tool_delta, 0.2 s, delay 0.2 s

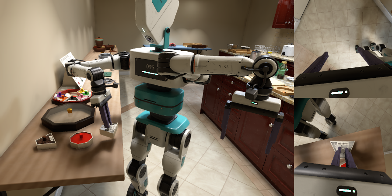R -178 487 844, 20 98 -5, -22 0 -98, 18. L 345 367 547, 0 100 0, -84 0 55, 128. Base. Camera 587, 1 37 93, 100 -4 0

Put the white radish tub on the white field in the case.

R452453454506501471494 L500500500 B500500500
